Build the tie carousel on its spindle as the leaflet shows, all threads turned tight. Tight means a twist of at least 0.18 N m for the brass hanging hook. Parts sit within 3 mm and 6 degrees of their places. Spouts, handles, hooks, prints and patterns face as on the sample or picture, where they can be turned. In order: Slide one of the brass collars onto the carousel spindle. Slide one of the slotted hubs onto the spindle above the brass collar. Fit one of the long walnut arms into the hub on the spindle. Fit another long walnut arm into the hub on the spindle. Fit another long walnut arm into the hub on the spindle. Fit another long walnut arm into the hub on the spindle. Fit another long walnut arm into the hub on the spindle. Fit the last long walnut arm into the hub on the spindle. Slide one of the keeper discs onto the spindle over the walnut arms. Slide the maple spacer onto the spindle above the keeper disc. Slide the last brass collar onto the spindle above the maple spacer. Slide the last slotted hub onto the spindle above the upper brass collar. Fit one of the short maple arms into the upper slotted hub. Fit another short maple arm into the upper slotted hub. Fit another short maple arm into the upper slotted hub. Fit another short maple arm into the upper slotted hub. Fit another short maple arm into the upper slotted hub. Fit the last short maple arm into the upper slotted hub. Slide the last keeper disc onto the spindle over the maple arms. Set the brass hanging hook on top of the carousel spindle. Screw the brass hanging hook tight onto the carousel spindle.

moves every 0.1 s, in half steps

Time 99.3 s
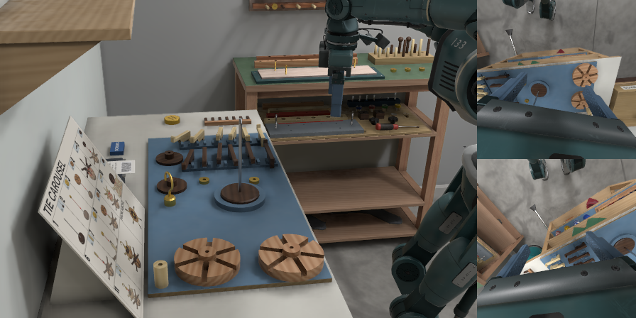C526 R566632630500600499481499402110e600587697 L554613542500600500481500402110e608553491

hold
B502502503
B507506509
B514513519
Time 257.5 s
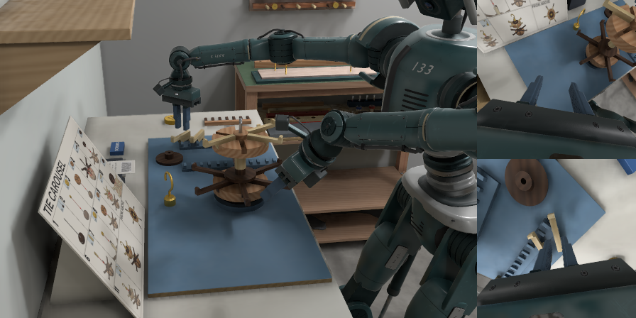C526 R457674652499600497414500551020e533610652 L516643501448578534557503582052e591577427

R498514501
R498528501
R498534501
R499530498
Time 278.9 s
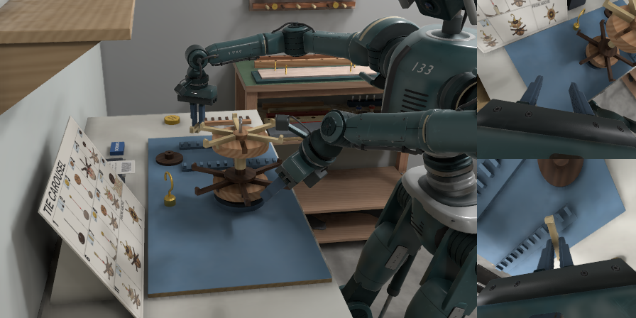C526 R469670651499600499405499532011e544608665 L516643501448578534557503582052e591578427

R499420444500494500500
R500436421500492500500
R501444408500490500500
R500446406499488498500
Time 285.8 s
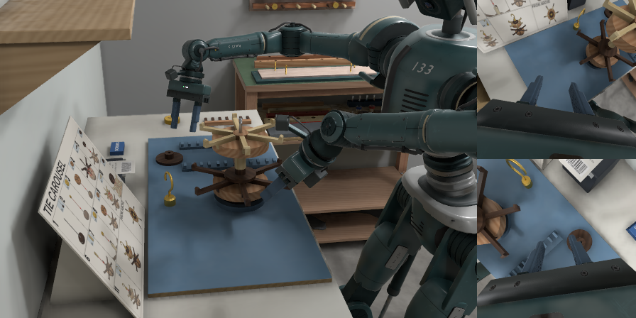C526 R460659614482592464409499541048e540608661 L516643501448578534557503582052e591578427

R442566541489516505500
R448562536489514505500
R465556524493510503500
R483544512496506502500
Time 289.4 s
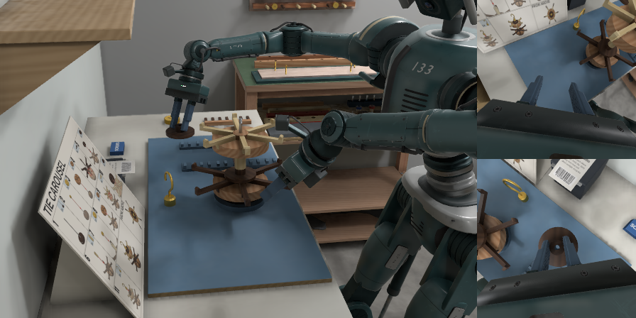C526 R458656612476588460414499550026e541608663 L516643501448578534557503582052e591578427

R553428442500496500500
R555426441
R554428439497496499500
R554432439499496498500
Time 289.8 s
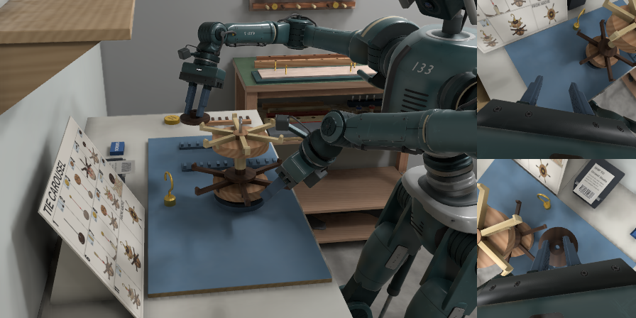C526 R472639597477588459412499548026e544603665 L516643501448578534557503582052e591578427

R556434438500496500500
R557438435500496500500
R561442431
R560454432499496498500
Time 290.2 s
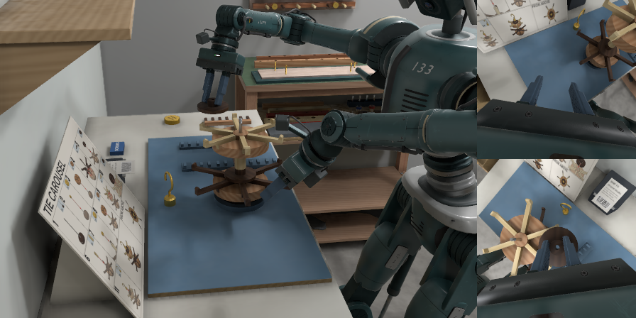C526 R483628585477588459411499546026e542600664 L516643501448578534557503582052e591578427

R551472442e488482488
R538488457500496500500
R521496478
hold
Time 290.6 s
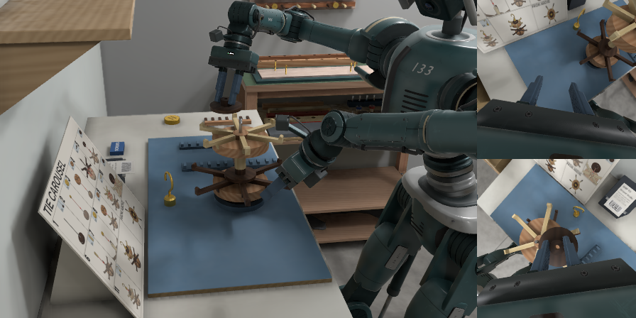C526 R491624576479588458410499544026e539597661 L516643501448578534557503582052e591578427

R500500500
hold
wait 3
R510500487
R523502472504500498500
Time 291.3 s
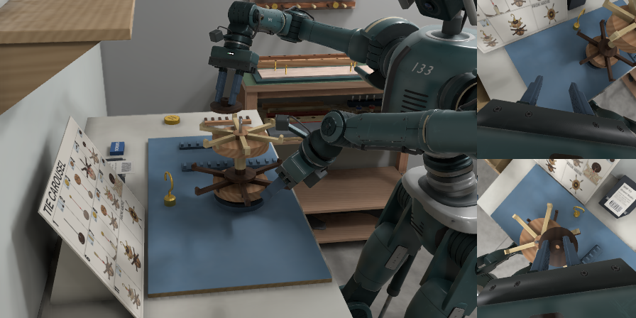C526 R492624575479588458410499544026e539597661 L516643501448578534557503582052e591578427

R534502459505500498500
R539502454507500497500
R531506467
R518510481
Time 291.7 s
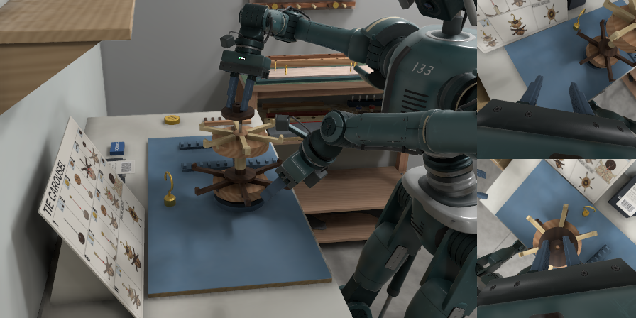C526 R499625567480590462410499544026e535596656 L516643501448578534557503582052e591578427

R506508493499500498500
hold
hold
hold
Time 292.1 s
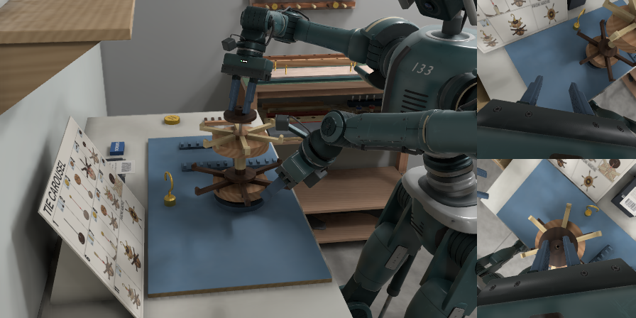C526 R500626566481590462410500544026e534596655 L516643501448578534557503582052e591578427

R500502500
R500504500
R500508500
R501510502
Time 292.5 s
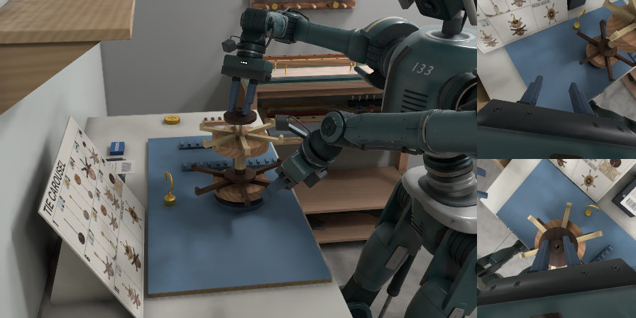C526 R500627566481590462410500544026e534596656 L516643501448578534557503582052e591578427

R500510500
R499512498
R499512498
R499510498
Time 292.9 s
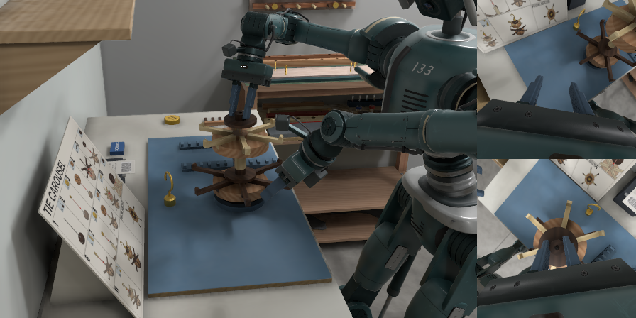C526 R500629566481590462410500544026e535597656 L516643501448578534557503582052e591578427

R499510498
R499512498
R500512500
R500510500496500502500
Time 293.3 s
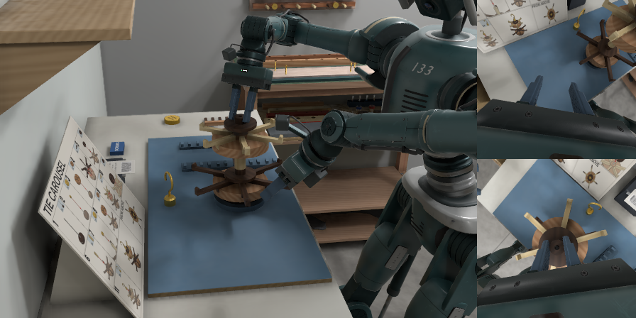C526 R500631566481590462410500544026e535598656 L516643501448578534557503582052e591578427

R500506500
hold
hold
R500512500495500502500
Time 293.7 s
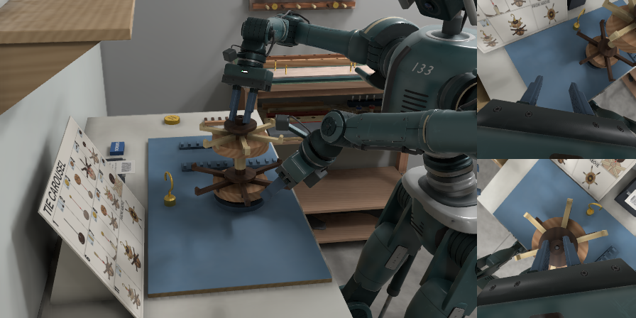C526 R500632566480589460410500544026e535599657 L516643501448578534557503582052e591578427

R503522501493500505500
R503522503495500502500
R503516501498500501516
hold
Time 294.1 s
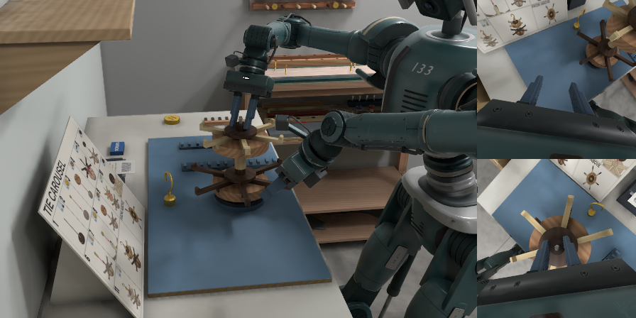C526 R500636566478588457410499544031e538601659 L516643501448578534557503582052e591578427

R500504500
hold
hold
hold
R502480505500500500508
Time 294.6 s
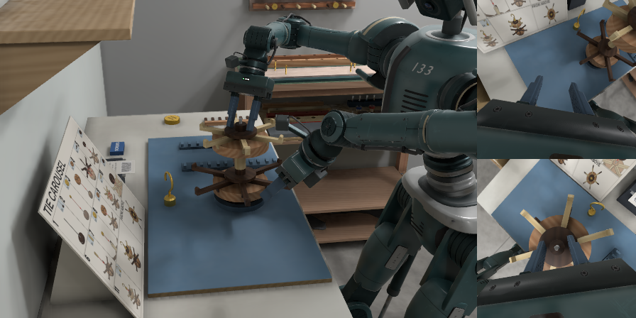C526 R500636566478588457410499544042e538601659 L516643501448578534557503582052e591578427

R505460511500502500500
R495454513501510497500
R480462509505522496500
R468478501506530493500
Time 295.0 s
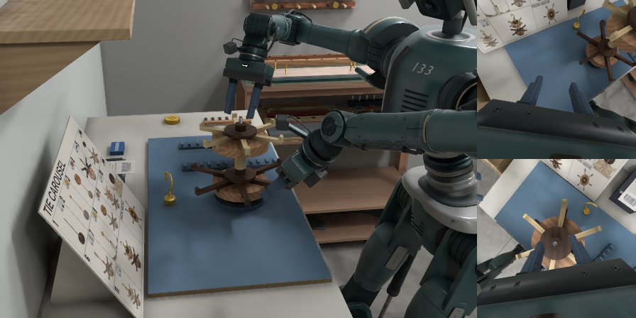C526 R499628569476589460414500551050e537598659 L516643501448578534557503582052e591578427

R462494497506534493500
R459502496506536493500
R459502496506536493500e476482467
R461502495506536493500e475484463
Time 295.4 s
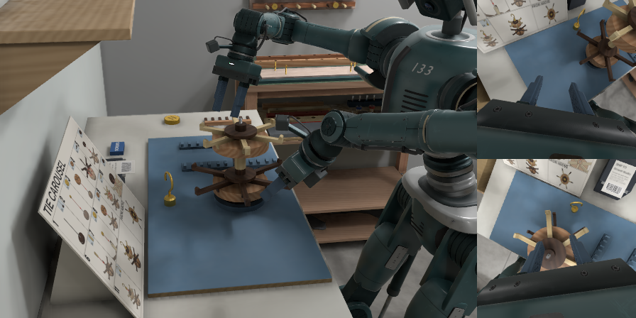C526 R490628568473592471430502572050e532595652 L516643501448578534557503582052e591578427

R463504495506536493500e475492463
R463510495506536493500e478492464
R463514497506536493500
R466512498503536492500
